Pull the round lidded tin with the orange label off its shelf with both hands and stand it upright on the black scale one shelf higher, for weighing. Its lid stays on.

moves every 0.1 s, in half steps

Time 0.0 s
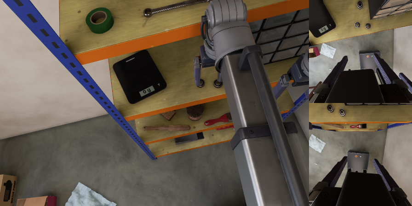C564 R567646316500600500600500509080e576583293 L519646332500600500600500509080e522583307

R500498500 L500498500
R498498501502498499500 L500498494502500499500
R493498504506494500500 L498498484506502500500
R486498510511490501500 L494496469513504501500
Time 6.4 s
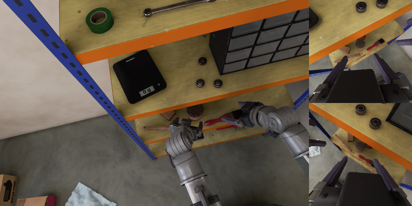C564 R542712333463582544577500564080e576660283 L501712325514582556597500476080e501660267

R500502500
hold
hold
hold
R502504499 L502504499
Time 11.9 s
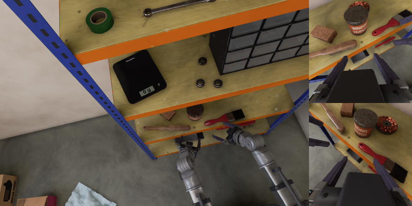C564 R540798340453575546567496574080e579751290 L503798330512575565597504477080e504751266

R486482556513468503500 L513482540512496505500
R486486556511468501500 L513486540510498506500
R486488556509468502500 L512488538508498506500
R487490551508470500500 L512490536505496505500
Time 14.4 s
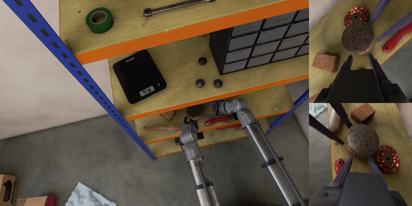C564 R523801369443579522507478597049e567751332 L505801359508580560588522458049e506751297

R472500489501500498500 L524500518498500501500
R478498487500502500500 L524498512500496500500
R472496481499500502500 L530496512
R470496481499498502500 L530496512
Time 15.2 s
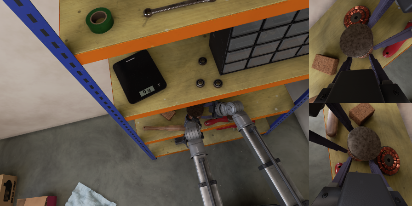C564 R521801369447581527511476596052e563751329 L507801360503581559589524462052e510751299

hold
hold
hold
hold
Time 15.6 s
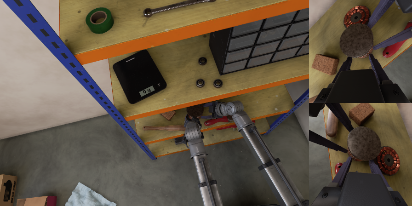C564 R521801369447581527511475596052e563751329 L507801360503581559589524462052e510751299

R470490481 L526490512
R470478481e486482502 L526478512e505482509
R470458481e488466501 L526458512e505466509
R472444481e491456498 L528444511e504456507
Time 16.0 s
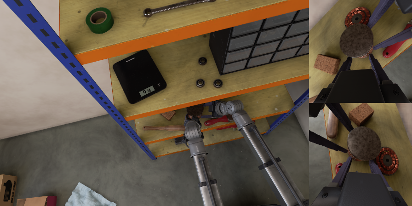C564 R521799369448581526511476596052e563747329 L507799361503581559589524462052e510747299

R472438481e491452498 L528438511e504452505
R472444481e489454499 L528444511e504454507
R472454481e487460499 L528454511502508493507e505460509
R472472481e487478499 L528472511e505478509
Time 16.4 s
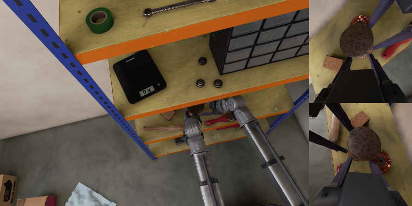C564 R521788369448581526511476596052e563737329 L507788361503581559589524462052e510737299

hold
hold
hold
hold
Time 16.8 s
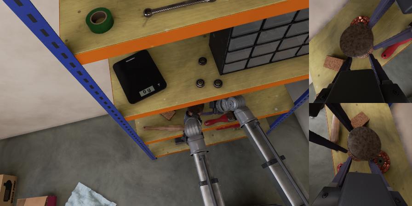C564 R521788369448581526511476596052e563737329 L507788361503581559590524462052e510737299

R468492473 L522492504
R461492463 L517492493
R452492447 L508492477503508495500
R445492434497488505500 L502492462
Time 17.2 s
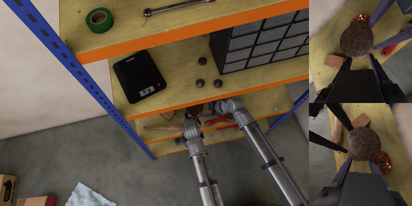C564 R520788367448581526511476596052e562737326 L506788358503581559590524462052e509737296

R436492416 L492492446503506495500
R428492403496486507500 L486492433503506495500
R426492396 L481492424503506495500
R424492394497486505500 L479492423503506495500
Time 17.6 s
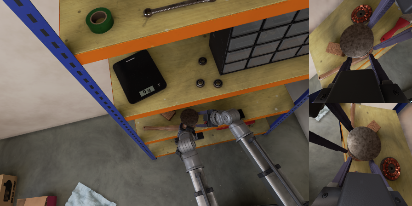C564 R511788350447581525510476597052e556737312 L497788342501581559590524465052e504737281

R423492392497486505500 L479494423503506495500
R423492392 L479494423503506495500
R426492394495486505500 L480494425
R427494398495486505500 L481494429503508495500
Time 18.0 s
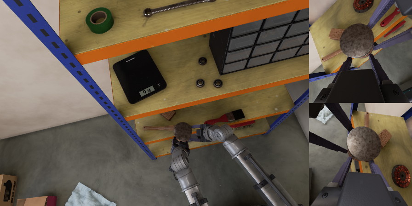C564 R502788332447581525508475597052e549737296 L488787323500581559591524467052e498737264

R434494408495486505500 L488494439503508495500
R441492421496486507500 L495494452503508495500
R450492437496486507500 L504494470503508495500
R458492453 L513494486
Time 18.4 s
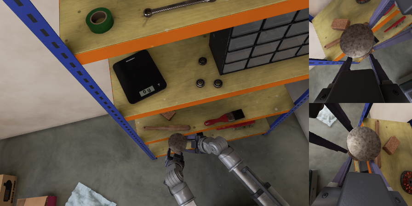C564 R496788321446581524506476597052e544737286 L482787311499581559592524469052e495737252

R466494466 L519494501
L523494508
hold
hold
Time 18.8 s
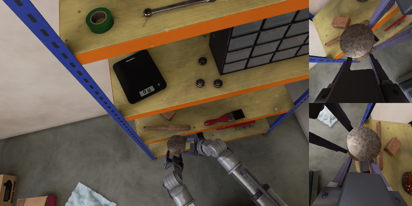C564 R494788318446581523506476597052e544737284 L481787309498581559592524469052e494737250

hold
R474490480 L526490514
R474484480e490490501 L526484514e500490508
R474476480e490484501 L526476514e500484508
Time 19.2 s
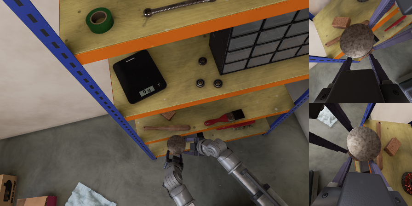C564 R494787318446581523506476597052e544736284 L481787309498581559592525469052e494736250

R474470480e490476501 L528470513e500476508
R474464480e490470501 L528464513e500470508
R474456480e490464501 L526456514e500464508
R474448480e490458501 L526450514e498458507
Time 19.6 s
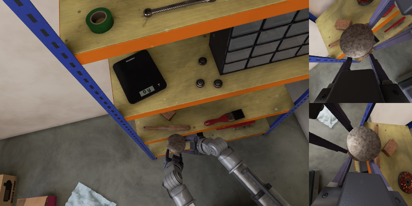C564 R494781318446581523506476597052e544730284 L481781309498581559592525469052e495730250

R474444480e492454500 L526444514e500454506
R474440480e494454500 L528440513e501454502
R474436480e495454497 L526436514e500454500
R473434478e495454497 L526436512e500454500
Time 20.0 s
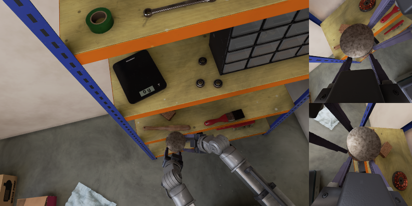C564 R494770318445580524506476597052e544720284 L481770309498580560592525470052e495720250

R473438478e492454500 L526440512e499454504
R474440480e492454500 L526440514e500454506
R474438480e492454500 L526438514e500454506
R474438480e492454500 L526440514e500454506
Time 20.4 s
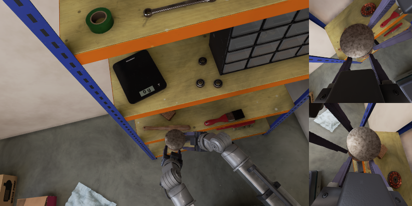C564 R494760318445580524506475597052e545710284 L481760309498580560592525470052e495710249

R474440480e490454501 L526440514e500454506
R474440480e490454501 L526440514e500454508
R474440480e490454501 L528440513e500454506
R476438480e492454500 L528438513e500454506
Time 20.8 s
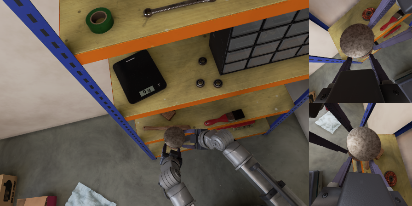C564 R494751318445580524506475597052e545700284 L481751309498580560592525470052e495700250

R474438480e492454500 L526438514e500454506
R474442480e488454501 L526442514e498454509
R474442480e488454501 L526442514e498454509
R474440480e490454501 L526440514e500454506
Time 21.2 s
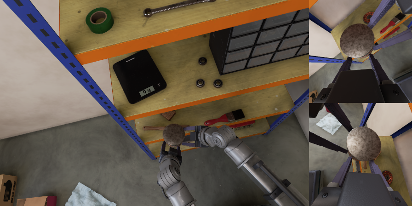C564 R494741318445580524506475597052e544690284 L481741309498580560592525470052e495690250

R474438480e492454500 L526438514e499454504
R474438480e492454500 L526438514e500454506
R474442480e490454501 L526442514e500454508
R474440480e490454501 L526442514e500454508
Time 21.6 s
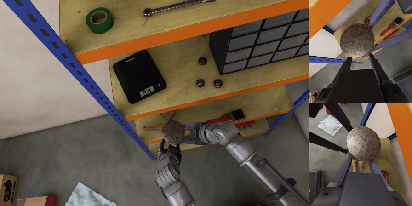C564 R494730318445580524506475597052e544680284 L481730309498580560592525470052e495680250

R474440480e490454501 L528440513e500454506
R476440480e492454500 L528442511e500454506
R476438480e492454500 L528438511e499454504
R474438480e492454500 L526440514e498454507
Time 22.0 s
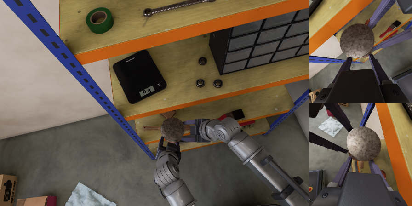C564 R494720318445580524506475597052e545670284 L481720309498580560592525470052e495670249

R474440480e488454501 L526442514e498454509
R474440480e490454501 L526442514e498454509
R474440480e490454501 L526440514e500454506
R474440480e490454501 L526440514e500454506
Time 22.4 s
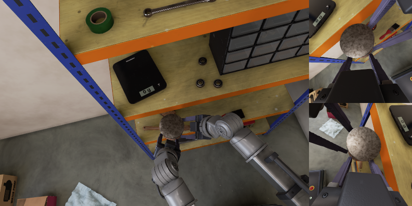C564 R494710318445580524506475597052e545660284 L481710309498580560592525470052e495660250

R474440480e490454501 L526440514e500454506
R474440480e490454501 L526440514e500454506
R474440480e490454501 L528440511e500454506
R474440480e492454500 L528440511e500454506
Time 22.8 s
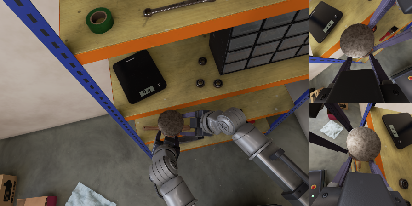C564 R494700318445580524506475597052e544650284 L481700309498580560592525470052e495650250

R474442480e490454501 L528442513e500454508
R474446480e486454502 L526448514e499454513
R474454480e484456502 L526454514e498456515
R474464480e486466502 L526464514e499466513
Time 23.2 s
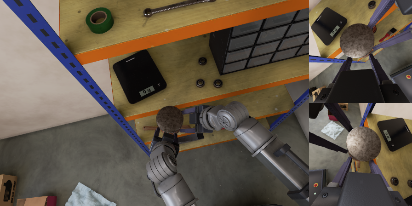C564 R494691318446581523506476597052e544640284 L481691309498581559592525470052e495640250

R476472480e488478501 L528474513e498478509
R475480478e490486501 L528482513e500486508
Re490494501 L528488513e500494508
hold
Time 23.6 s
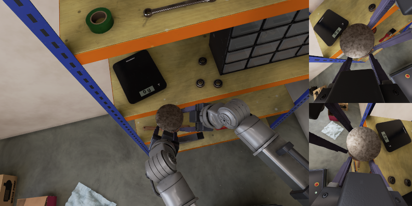C564 R494688318446581524506476597052e544637284 L481688309498581559592525469052e495637250

R474494480
hold
hold
R470492489 L523492523
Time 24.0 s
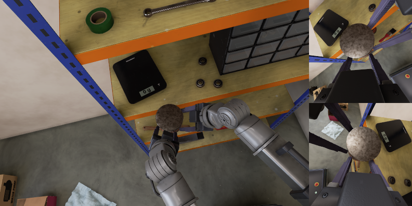C564 R494688318446581523506476597052e544637284 L481688309498581559592525469052e495637250

R463492502497486505500 L518492535504510493500
R454492521496484507500 L508492552
R445490536496484507500 L500490568505508495500
R438488554496482509500 L493490587505506495500
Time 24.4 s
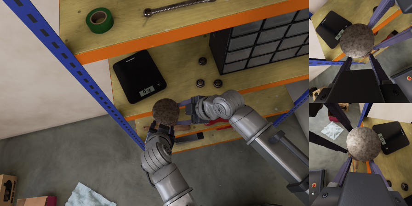C564 R490688326445580522504476597052e540637292 L477687316498580560593524471051e491637257

R433488566496482509500 L487490599507506494500
R430490571496482507500 L483490606507506494500
R429490573498482507500 L481490607505506495500
R429490573498482507500 L482490609505504495500
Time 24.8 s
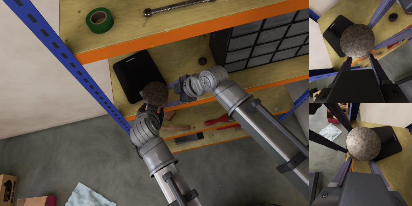C564 R481687344442579519499476597052e532637312 L468687334496579561594524475051e483637274

R430492571497482505500 L482492609505504495500
R430492571497482505500 L482492609503504497500
R430492571497482505500 L481492607503502497500
R431496566496484501500 L483496604499502498500
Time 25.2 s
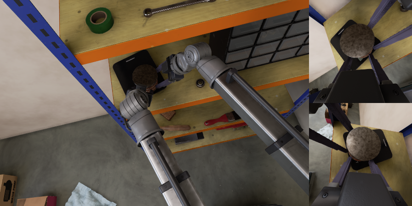C564 R472687361441579517495476597051e522637332 L460687350494579561595524478051e475637292

R435502559497486497500 L487502597497502497500
R446508538498488492500 L496506576491502498500
R456510514499490488500 L506510554490502501500
R467508492497492490500 L515506533490504501500
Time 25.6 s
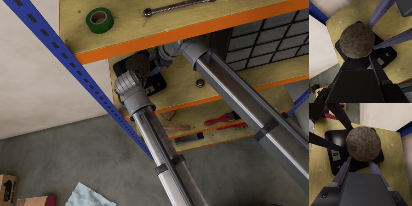C564 R464690377447583516491476597051e512637346 L452690365489584554595524482051e470637309

R474504480496492495500 L520502521494506500500
hold
L526496518
R477496477497490503500
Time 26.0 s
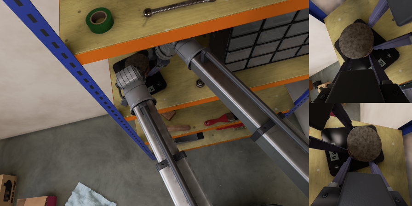C564 R464691377451585517491476597052e509637346 L452691366488586550595524482052e470637312

hold
R477496477495492504510 L523496517503508495510
R480496481495492504500 L520496513
R488496485495490504500 L514496506503510495500
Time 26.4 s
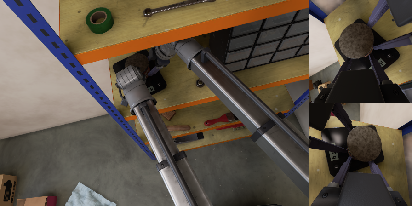C564 R464691377451585517491476597052e509637347 L452691366488585550595524482052e470637312

R498496494 L505496496
R517496502497492503500 L493494481
R539492491497496505492 L502490460505502496492
R554488471496504507518 L522488442507498494518
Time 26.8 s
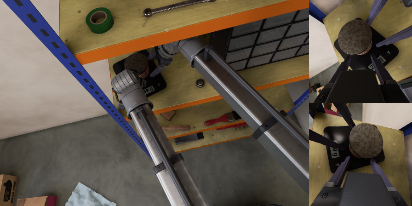C564 R467691377449585513488478597062e513637348 L451691363491585552595523479062e469637307

R558486447494512510500 L539486431510492491500
R559486434492520510500 L540486425510488491500
R552488426491526511500 L532488421508488490500
R539490423492530508500 L522492421506492490500
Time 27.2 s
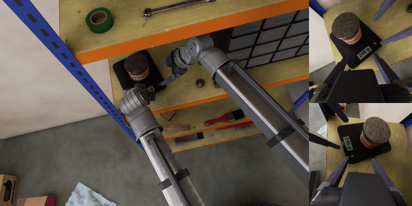C564 R477689367445582515499481598070e527637334 L458689350492582557597519486079e476637290

R528494428493528506500 L512494430504496491500
R521496438495524504500 L509494442502498493500
R518496452495520504500 L506496453501498496500
R512496461497516503500 L505496464501498498500
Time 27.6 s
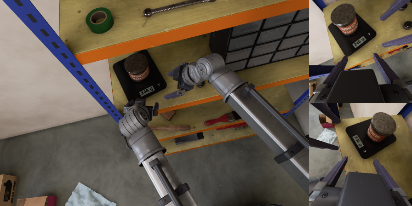C564 R483688352445581522520487597080e532637317 L461688335495581559599513490080e477637277

R511496472497512503500 L503496474
R507498481498508501500 L504498482499500498500
R504498491 L502498491499500498500
hold
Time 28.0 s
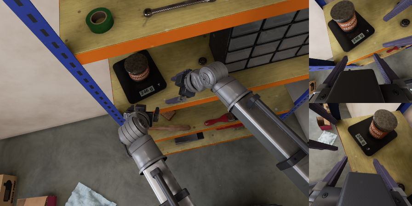C564 R485688348446581525526488596080e533637312 L462688331496580559599511491080e477637273

hold
hold
hold
hold
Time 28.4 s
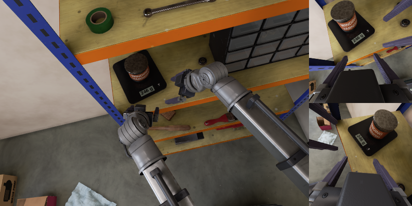C564 R485688348446581524526488596080e533637312 L461688331496580559599511491080e477637273

hold
hold
hold
hold
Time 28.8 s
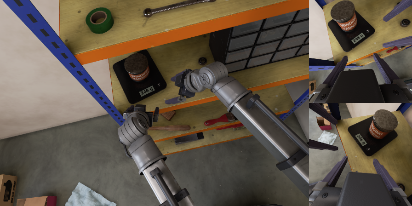C564 R485688348446581524526488596080e533637312 L461688331496580559599511491080e477637273

done
